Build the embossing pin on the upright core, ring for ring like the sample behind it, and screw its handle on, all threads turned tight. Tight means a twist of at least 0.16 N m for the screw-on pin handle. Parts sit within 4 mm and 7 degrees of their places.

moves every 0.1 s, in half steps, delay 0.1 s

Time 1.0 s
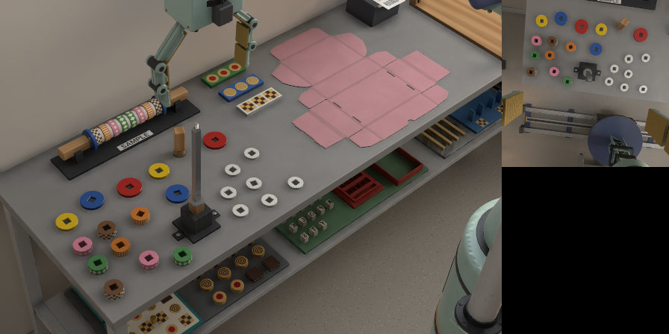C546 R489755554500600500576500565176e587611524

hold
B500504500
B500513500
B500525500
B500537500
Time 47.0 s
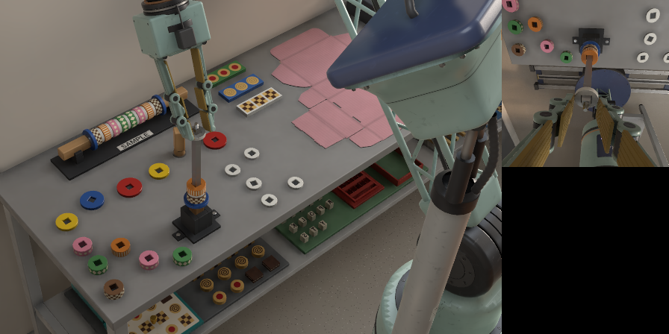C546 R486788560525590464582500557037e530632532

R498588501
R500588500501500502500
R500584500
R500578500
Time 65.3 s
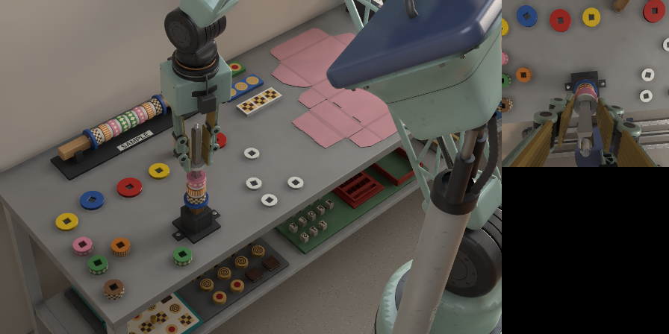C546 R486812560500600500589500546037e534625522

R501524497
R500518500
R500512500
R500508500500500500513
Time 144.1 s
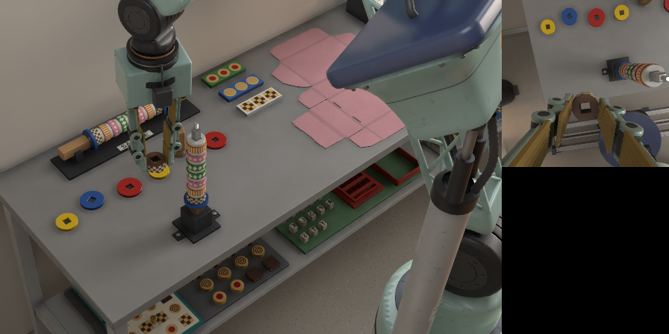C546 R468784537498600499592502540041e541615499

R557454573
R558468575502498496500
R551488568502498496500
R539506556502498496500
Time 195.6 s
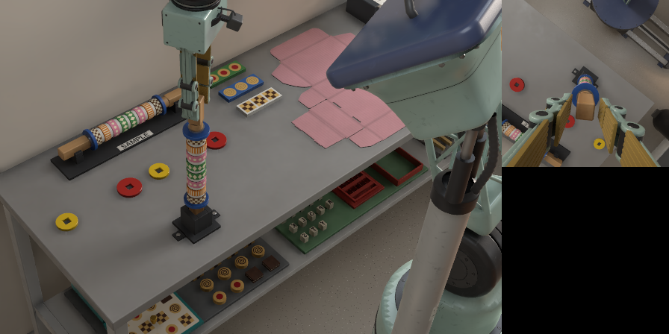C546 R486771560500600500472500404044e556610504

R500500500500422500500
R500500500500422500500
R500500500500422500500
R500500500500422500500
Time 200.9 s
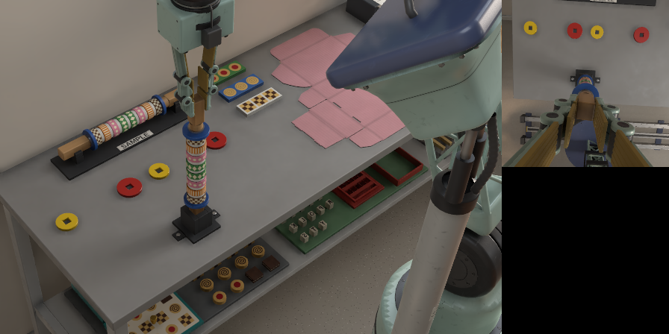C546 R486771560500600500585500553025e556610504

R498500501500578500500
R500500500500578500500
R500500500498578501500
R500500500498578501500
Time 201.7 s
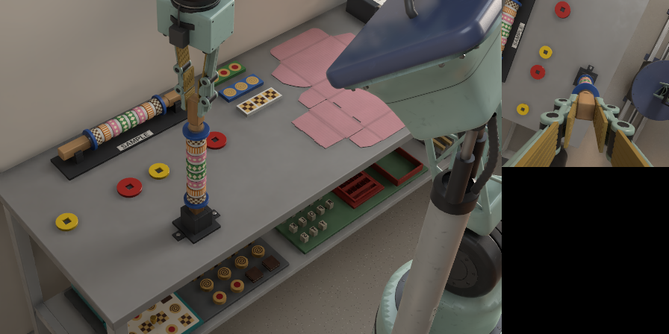C546 R486771560500600500580500440025e556610504

R500500500500578500500
R500500500500578500500
R500500500500578500500
R500500500500578500500
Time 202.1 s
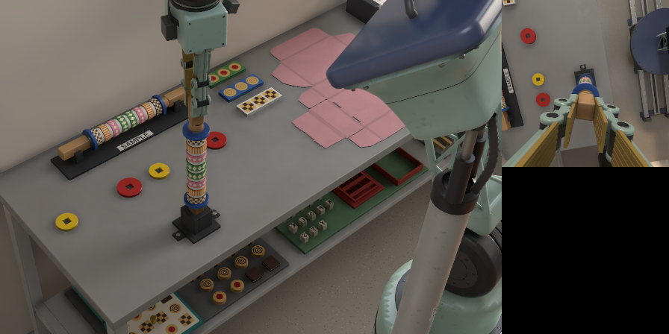C546 R486771560500600500532500405025e556610504

R500500500500576500500
R500500500500574500519
R500500500500552500500
hold
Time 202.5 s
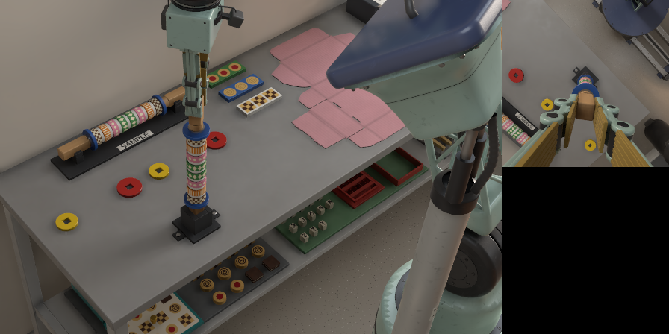C546 R486771560500600500474500404026e556610504

R500500500500502500500
R500500500500498500500
R500500500500472500500
R500500500500440500500
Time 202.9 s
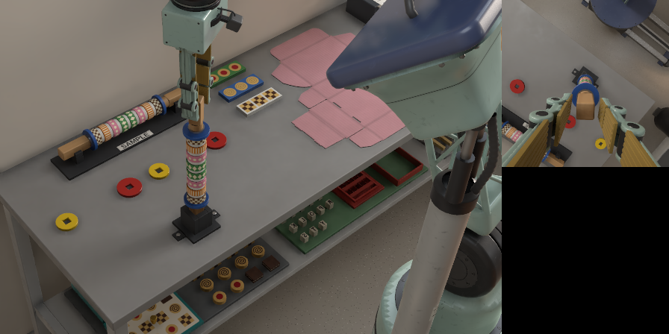C546 R486771560500600500465500406044e556610504

R500500500500424500500
R500500500500422500500
R500500500500422500500
R500500500500422500500
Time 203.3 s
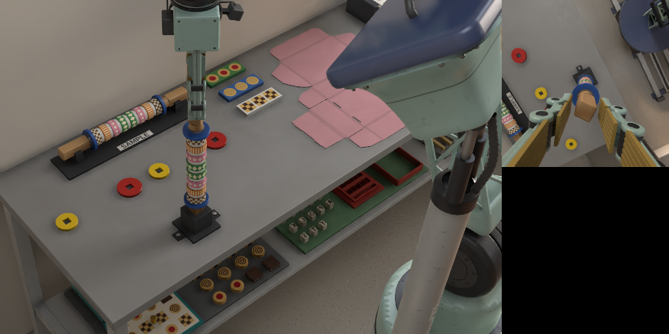C546 R486771560500600500516500401044e556610504

R500500500500422500500
R500500500500422500500
R500500500500422500500
R500500500500422500500
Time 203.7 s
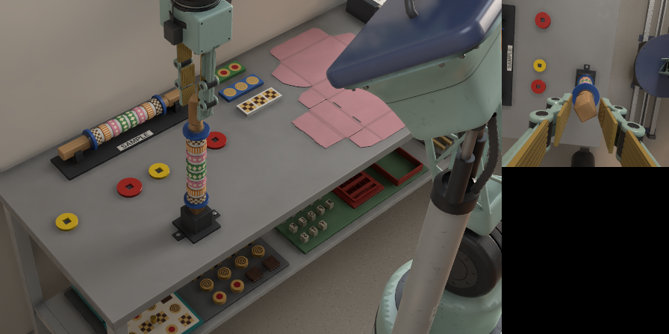C546 R486771560500600500570500428044e556610504

R500500500500422500500
R500500500500422500500
R500500500500422500500
R500500500500422500500
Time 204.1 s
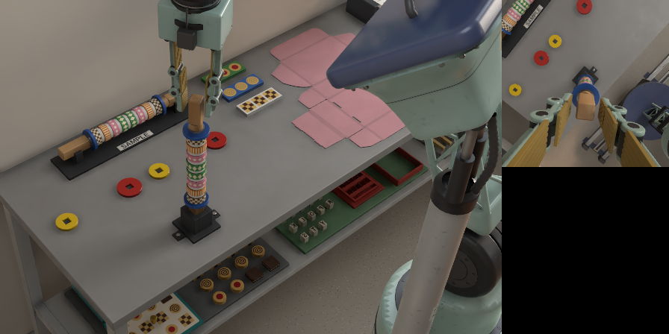C546 R486771560500600500598500480044e556610504

R500500500500422500500
R500500500500422500500
R500500500500422500500
R500500500500422500500
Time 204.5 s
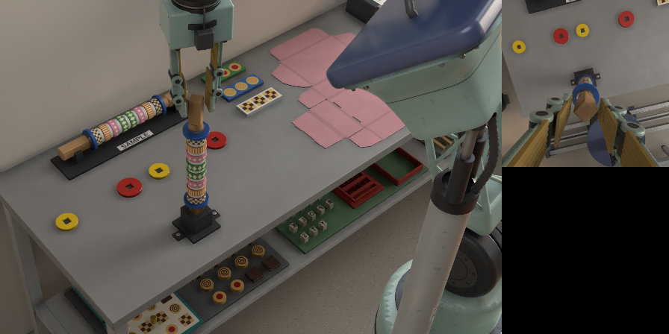C546 R486771560500600500592500540044e556610504

R500500500500422500500
R500498500500422500500
R500498500500428500472
R500500500500456500500
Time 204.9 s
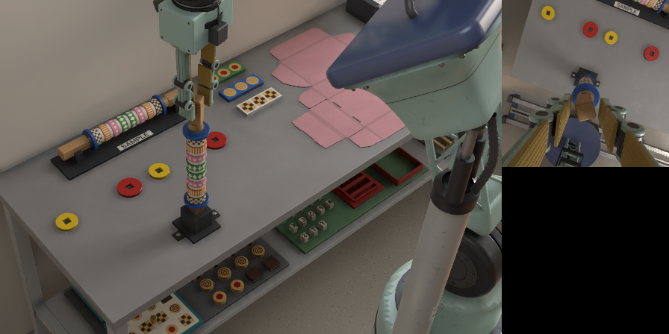C546 R486771560500600500553500585044e556610504

R500502500500486500500
hold
hold
hold
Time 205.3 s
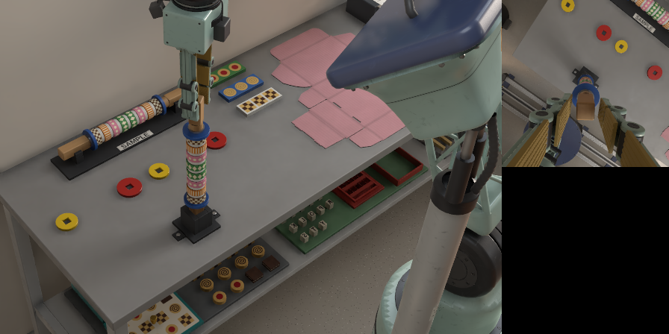C546 R486771560500600500535500594044e556610504

hold
hold
hold
R500500500500534500500
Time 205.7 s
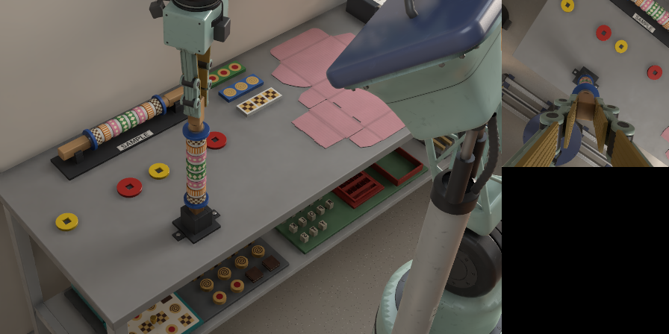C546 R486771560500600500535500594025e556610504

R500500500500568500500
R500500500500578500500
R500500500500578500500
R500500500500578500500
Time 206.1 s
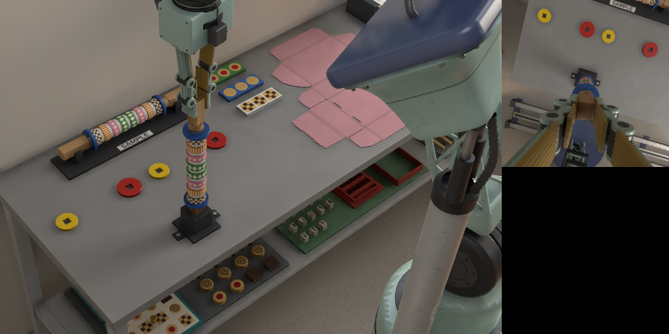C546 R486771560500600500569500572025e556610504

R500500500500578500500
R500500500500578500500
R500500500500578500500
R500500500500580500500
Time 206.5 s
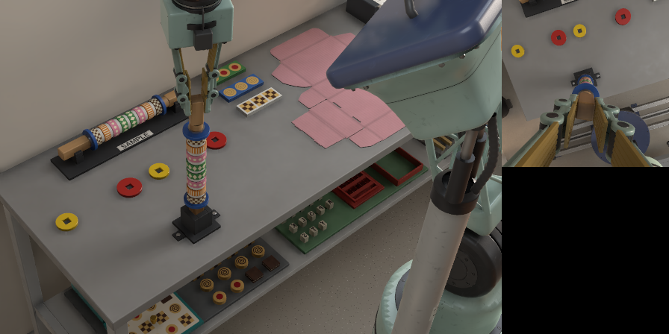C546 R486771560500600500598500520025e556610504

R500500500500580500500
R500500500500578500500
R500500500500574500500
R500500500498558501500
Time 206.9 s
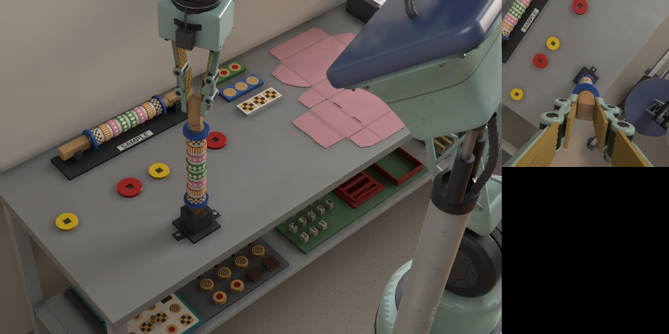C546 R486771560500600500592500460025e556610504

R500500500498542501500
R500500500500534500500
R500500500500530500500
R500500500500524500500
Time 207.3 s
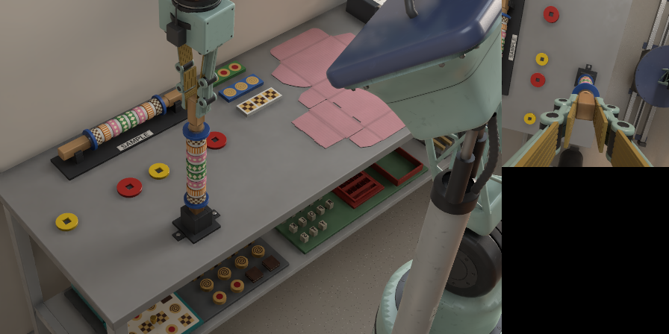C546 R486771560500600500572500430025e556610504

R500500500500516500500
R500500500500512500500
R500500500500512500500
R500500500500512500500
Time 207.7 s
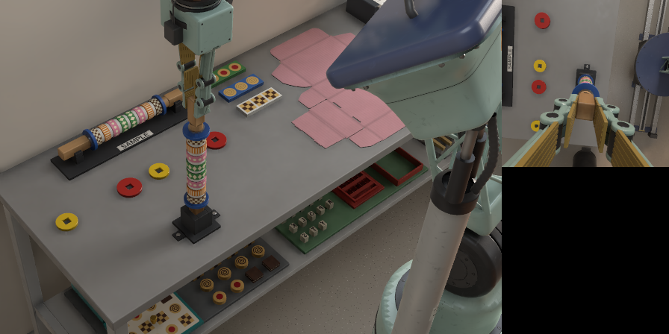C546 R486771560500600500562500422025e556610504

R500500500500516500500
R500500500500498500500
hold
hold
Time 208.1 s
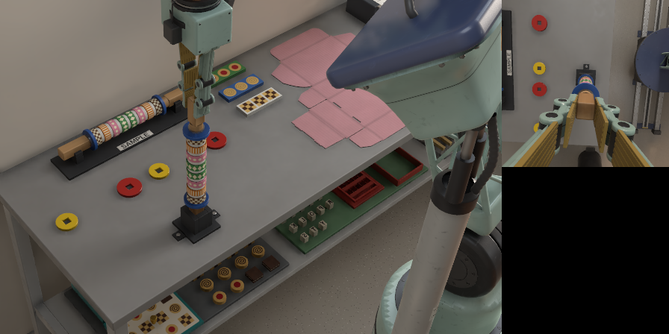C546 R486771560500600500560500420026e556610504

hold
hold
R500500500500502500530
hold
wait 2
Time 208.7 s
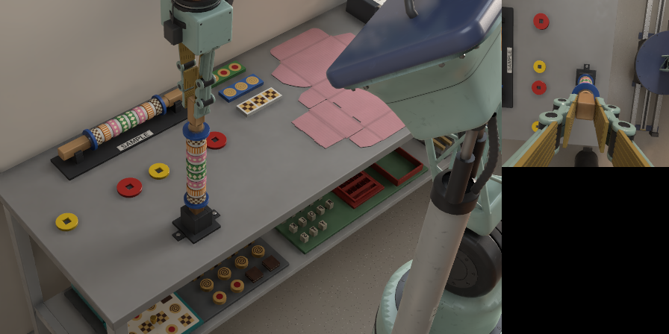C546 R486772560500600500561500421033e556610504

R500500500500500500500
hold
R500496500
R500484500
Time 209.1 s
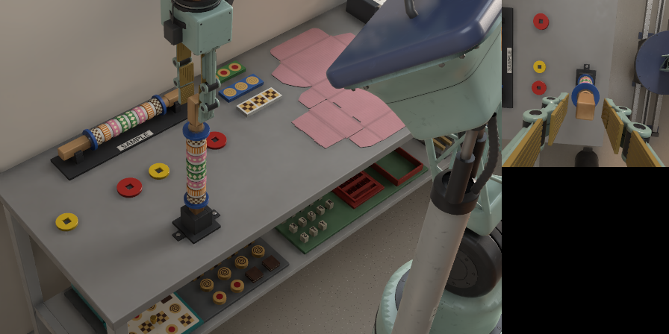C546 R486771560500600500561500421055e556610504

R500466500
R502442499
R502428499
R500428500
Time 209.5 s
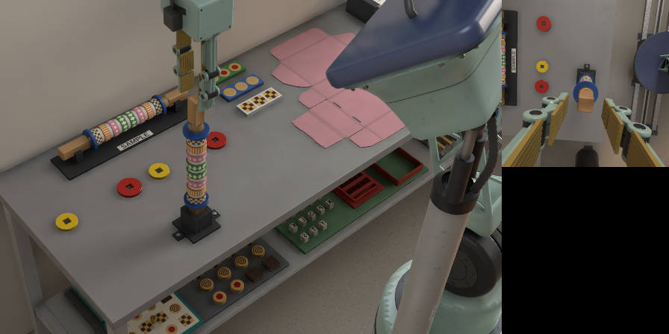C546 R486762560499600500561501421055e560608501

R500444500
R498464501
R500480500
hold
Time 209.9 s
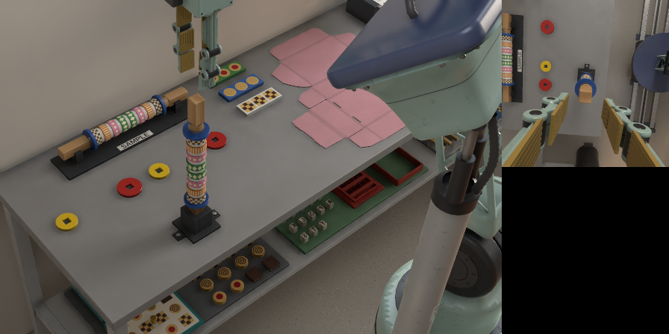C546 R486751560499600501561501421055e566606497

R500498500
hold
hold
hold
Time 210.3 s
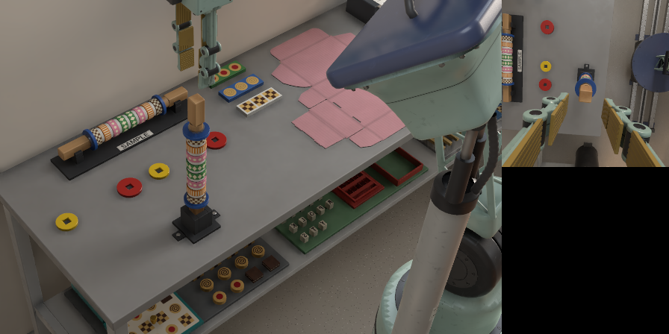C546 R486750560500600500561500421055e566606497

hold
hold
hold
hold
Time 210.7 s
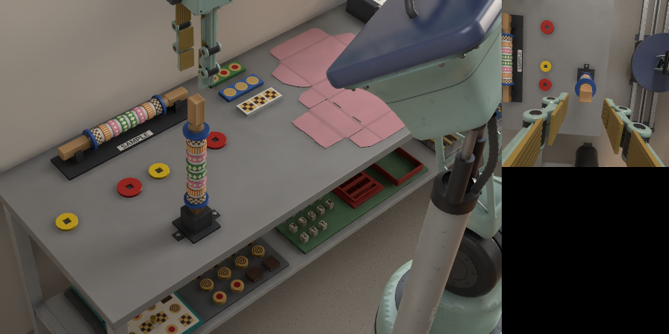C546 R486750560500600500561500421055e566606497

hold
hold
hold
hold
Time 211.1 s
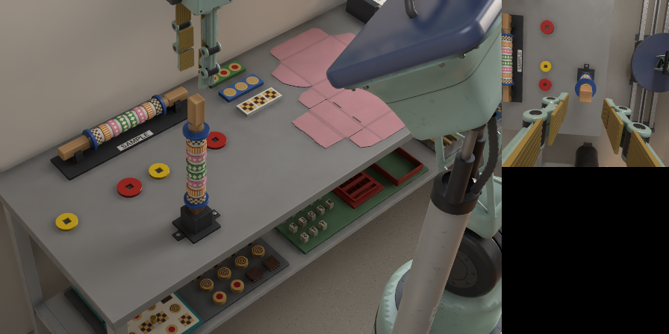C546 R486750560500600500561500421055e566606497

done
